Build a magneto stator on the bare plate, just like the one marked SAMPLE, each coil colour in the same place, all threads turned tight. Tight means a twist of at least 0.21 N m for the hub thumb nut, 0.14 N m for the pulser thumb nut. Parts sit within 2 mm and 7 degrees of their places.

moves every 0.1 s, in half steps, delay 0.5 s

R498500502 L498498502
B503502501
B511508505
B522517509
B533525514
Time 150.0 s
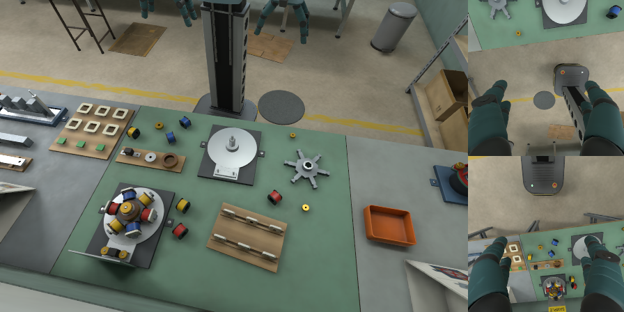C559 R455584416500600500595500468112t519434631i519566631m481566631r481434631e394541461 L534593410500600500405500532112t519566631i519434631m481434631r481566631e594562450

B542532517
B548537520
R502500500 B550539521
B550539521
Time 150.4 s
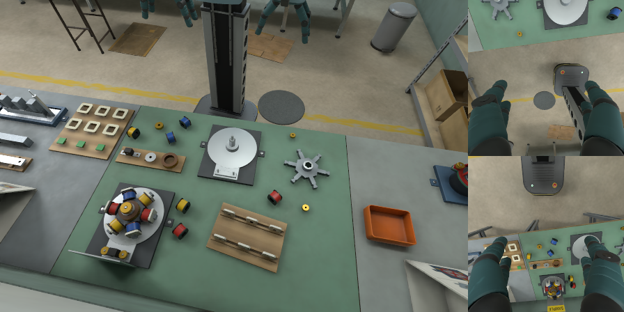C559 R457584412500600500595500469112t519434631i519566631m481566631r481434631e397541455 L536592407500600500405500531112t519566631i519434631m481434631r481566631e596562446

B548537520
B544533518
B536528515
B527520511
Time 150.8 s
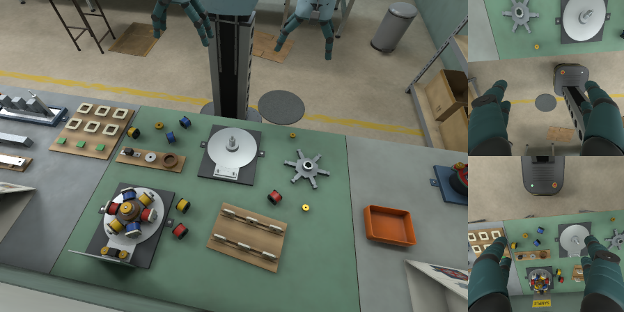C559 R472584386500600500597500474112t519434631i519566631m481566631r481434631e408541428 L551593385500600500403500525112t519566631i519434631m481434631r481566631e608562430

B516512507
hold
R494496509
hold
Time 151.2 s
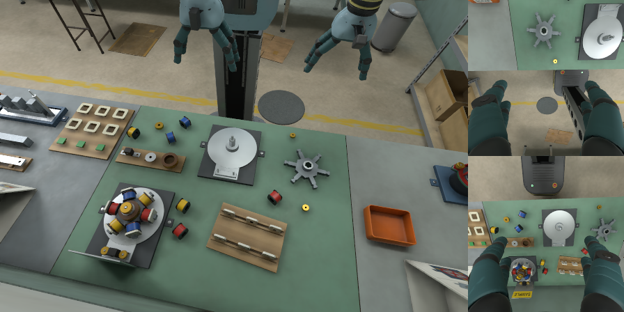C559 R487584364500600500598500480112t519434631i519566631m481566631r481434631e421541402 L566593367500600501402500520112t519566631i519434631m481434631r481566631e620562415

hold
hold
hold
hold
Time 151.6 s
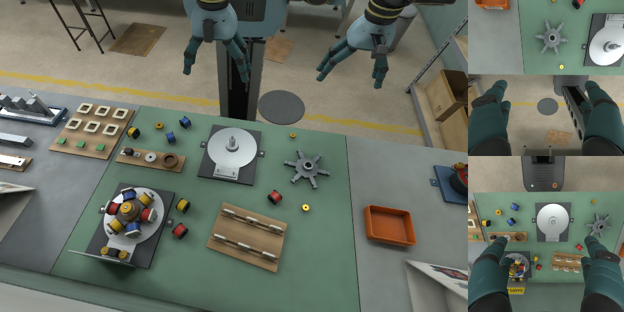C559 R490584360500600500598500481112t519434631i519566631m481566631r481434631e423541397 L569592364500600500402500519112t519566631i519434631m481434631r481566631e623562412

hold
R488506502498494500500t500503500i500497500m500497500r500503500 L496502501t500497500i500504500m500504500r500496500
R477514499498486500500t500512500i500488500m500488500r500512500 L496508493t500488500i500512500m500512500r500488500
R464528495496478501500t500512500 L497516484t500488500i500512500m500512500r500488500
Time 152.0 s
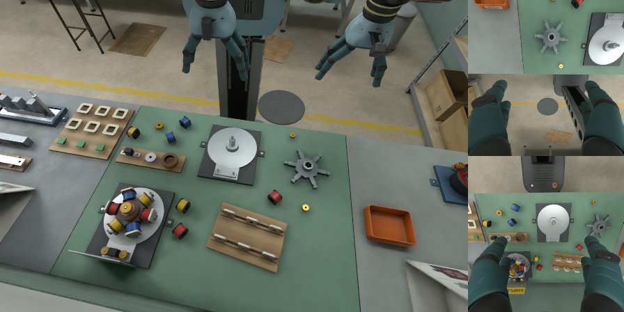C559 R490584360500600500598500481112t519434631i519566631m481566631r481434631e424541396 L569593364500600500402500519112t519566631i519434631m481434631r481566631e623562412

R452536494496470501500t500511500i500489500m500489500r500511500 L496520480t500489500i500511500m500511500r500489500
R441544492494464499500t500511499i500490499m500490499r500510499 L495524475t500489500i500511500m500511500r500489500
R435548493494458499500t500511500i500489500m500489500r500511500 L494528471t500489500i500511500m500511500r500489500
R433552491492456500500t500511500i500489500m500489500r500511500 L493532467t500489500i500511500m500511500r500489500
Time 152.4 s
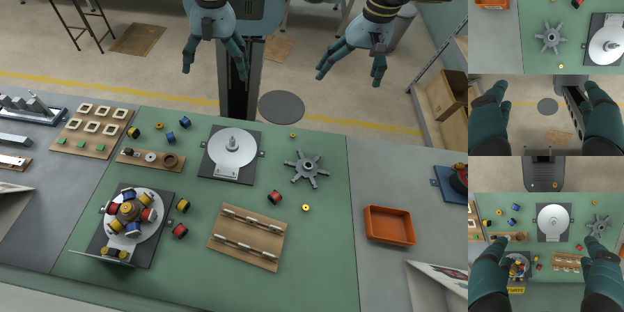C559 R489585360500600500598500482111t519436631i519564631m481564631r481436631e423541396 L569593364500600500402500519111t519564631i519436631m481436631r481564631e623562412

R431552492494456499500t500512500i500488500m500488500r500512500 L493536465t500489500i500511500m500511500r500489500
R431552492494456499500t500512500i500489500m500489500r500511500e442532524 L492538463t500489500i500511500m500511500r500489500
R431554494494456499500t500512500i500489500m500489500r500511500e442530528 L494538460t500488500i500511500m500511500r500489500e489494476
R431554494491456498500t500512500i500488500m500488500r500512500 L494538460t500488500i500512500m500512500r500488500e488498474
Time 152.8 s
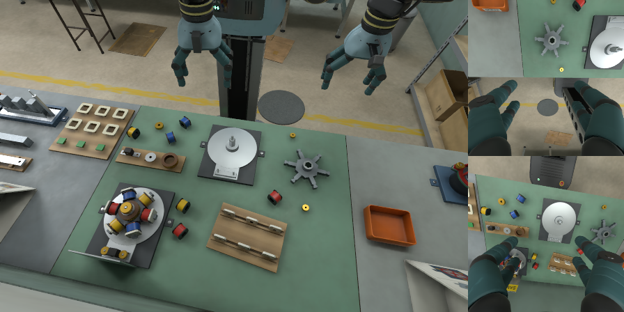C559 R480592358500600496600500503077t519454631i519548631m481548631r481452631e414547398 L568597359500600501402500519077t519546631i519453631m481453631r481547631e622561410

R431554494493456497500t500507500i500488500m500488500r500512500 L494538460t500489500i500512500m500512500r500488500
R429554494493456497500t500506500i500489500m500489500r500507500 L492540463t500494500i500507500m500507500r500493500
R429554494493456497500i500494500m500494500r500506500 L492540463t500497499i500506499m500506499r500494499
R429554494493456497500t500504499i500496499m500496499r500505499 L492540463t500496499i500505499m500505499r500495499
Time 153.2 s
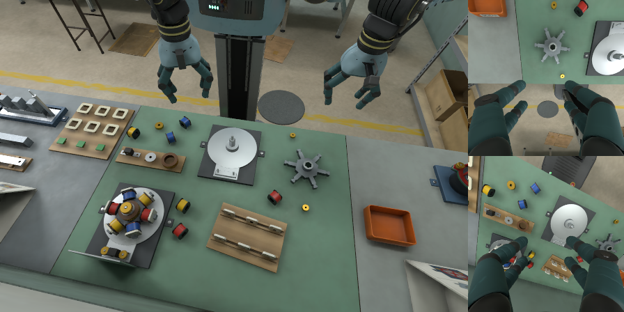C559 R471600356502600493597500525053t519467631i519536631m481536631r481464631e406551400 L567603354500600501402500519054t519534631i519464632m481464632r481536632e621559408

R429554494493458497500t500509497i500488496m500488496r500513496 L492540463t500493498i500510497m500510497r500490497
R429556494495458495500t500501500i500499500m500499500r500502500 L494540462t500498499i500503499m500503499r500496499e481504467
R429556494495456495500t500498501 L494542462t500502501i500499501m500499501r500501501e481504469
R429556494495456495500 L494542462t500504501
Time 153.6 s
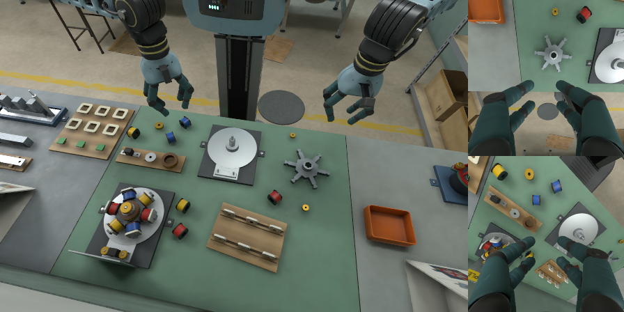C559 R458610355506599490586500552028t519478631i519523631m481523631r481476631e395558408 L566610346500600501402500519030t519522631i519476631m481476631r481524631e618558402

R430556496495456495500 L492542463i500498501m500498501
R430558496495458495500t500499500 L493540467r500501500
R430558496495458495500e481522528 L496540468
R432558496497458495500e486520523 L496536472
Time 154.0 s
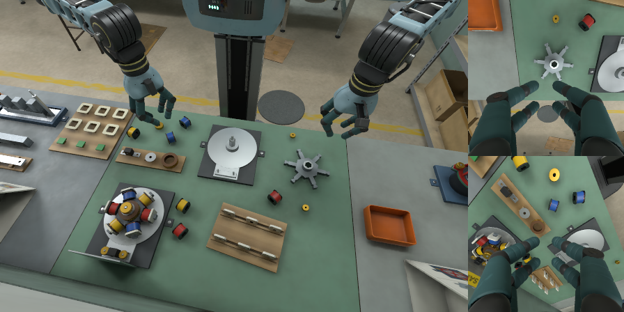C559 R447619353512599489570499571021t519481631i519519631m481519631r481481631e387564415 L566617339500600501402500519021t519519630i519481630m481481630r481519630e615558397

R432558496497458495500e491520516 L497534474
R436558495497462495500 L498532480
R442554496497464495500 L497528484
R453550498497470496500 L498524488
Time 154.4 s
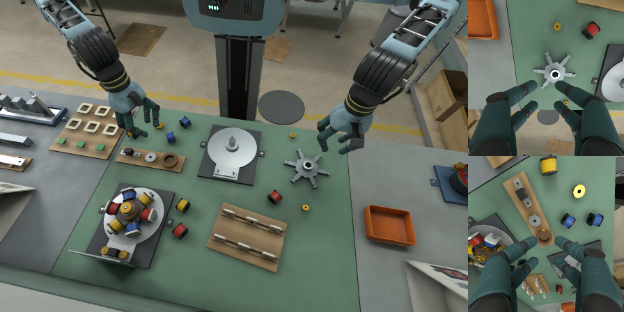C559 R435629352517598490551499586025t519479631i519521631m481521631r481480631e383569421 L564625333500600501402500519026t519521631i519479631m481479631r481521631e611558392

R463544499498478498500 L498520492
R476536501498486498500 L499516494
R488528502 L500512498
R494516501 L500508500
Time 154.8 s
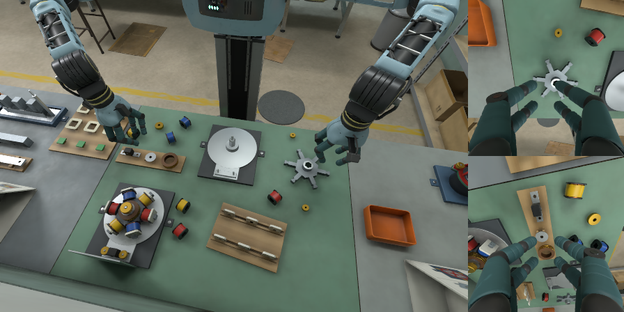C559 R425639351523597494530499595025t519479631i519521631m481521631r481479631e381573424 L564630329500600501402500519026t519521631i519479631m481479631r481521631e609559389

hold
hold
hold
hold
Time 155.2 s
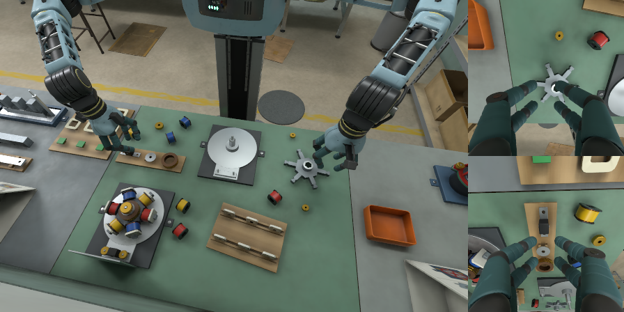C559 R420645351525597495520500598025t519479631i519521631m481521631r481479631e381576424 L564633327500600500402500519026t519521631i519479631m481479631r481521631e608559388

hold
R501498504 L501498504
L501496504
hold
hold
R500498502
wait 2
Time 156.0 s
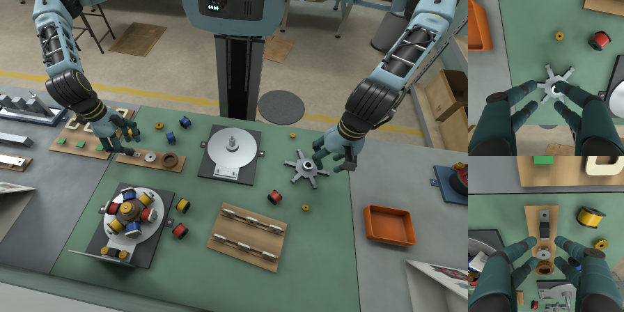C559 R419646351525597495520500598025t519479631i519521631m481521631r481479631e381576424 L564634327500600500402500519026t519521631i519479631m481479631r481521631e608560388

R500510500500500502500
R502524498
R502534498
R500534498
R500526500
R500516502t500505500i500495500m500495500r500505500
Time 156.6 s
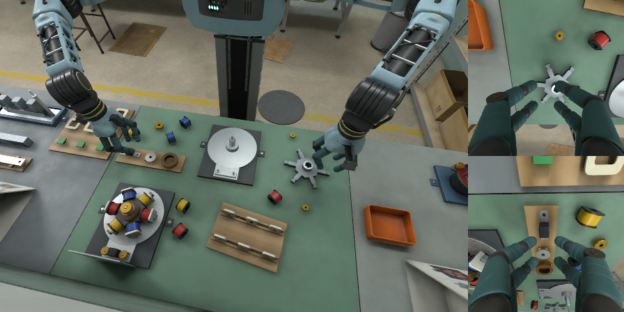C559 R419646351525597495520500598025t519479631i519521631m481521631r481479631e382576424 L564634328500600500402500519026t519521631i519479631m481479631r481521631e608560388

R500508502
R500504502t500505500i500495500m500495500r500506500
Rt500505500i500495500m500495500r500506500
Rt500501500i500494500m500495500r500505500
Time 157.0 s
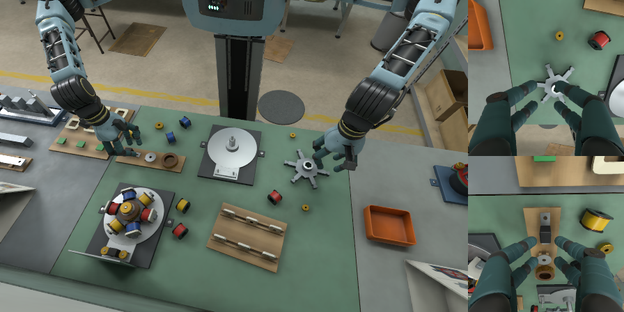C559 R420651350524597496519500598025t519479631i519521631m481521631r481479631e382578423 L564634328500600500402500519026t519521631i519479631m481479631r481521631e608560388

Rt500499500i500499500m500495500r500505500
Rt500509496i500487494m500489495r500511495
Rt500518492i500475487m500478488r500522488
Rt500524488i500467480m500471481r500529481
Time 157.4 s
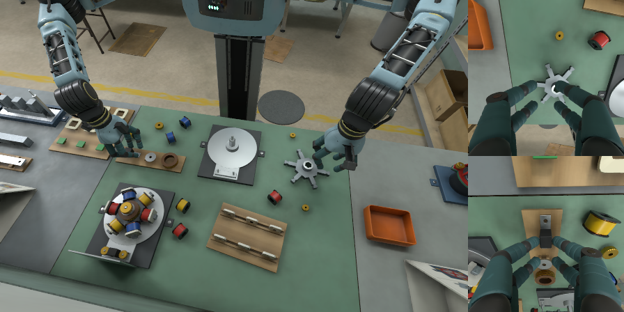C559 R420653350524597496520500598016t519484631i519516631m481516631r481485631e383579423 L564634328500600500402500519026t519521631i519479631m481479631r481521631e608560388

R504484501m500476483r500524483
R514460499i500467480m500476484r500524484
R543438491e507474484
R582428481500498500500
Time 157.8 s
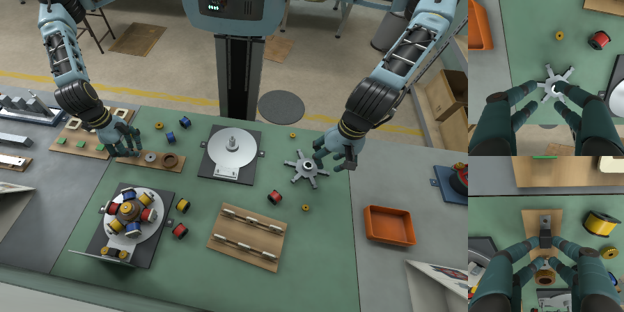C559 R420653350524597496520500598014t519484631i519515631m481510630r481491630e383579423 L564634328500600500402500519026t519521631i519479631m481479631r481521631e608560388

R619432472502498500500
R642446465
R652460463504500499500e572492414 L500500502
R656472464e582492414
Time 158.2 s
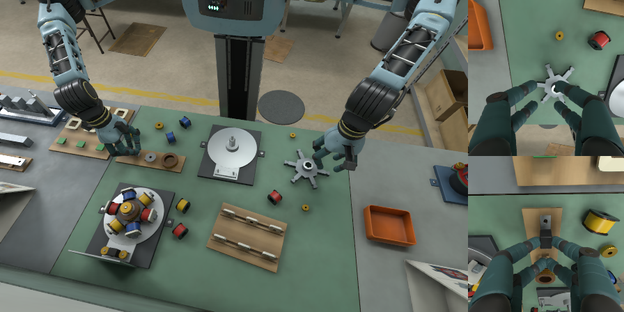C559 R421650350524597495520500598011t519486630i519514631m481505628r481495628e383577422 L564634328500600500402500519026t519521631i519479631m481479631r481521631e608559388

R656480464e596494413
R656486464502500500500e604498421
R658494463e619504424
R658502463502498498500e628510435
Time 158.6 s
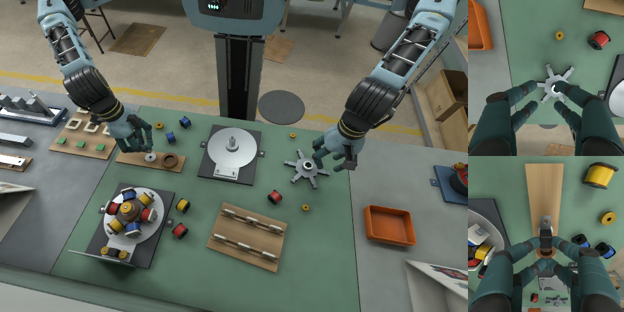C559 R439640345524597497519499598011t519486630i519514631m481505628r481495628e391574411 L564634328500600500402500519026t519521631i519479631m481479631r481521631e608559388

R652510465e635512444
R640520467
R613530475500500500500
R576536484
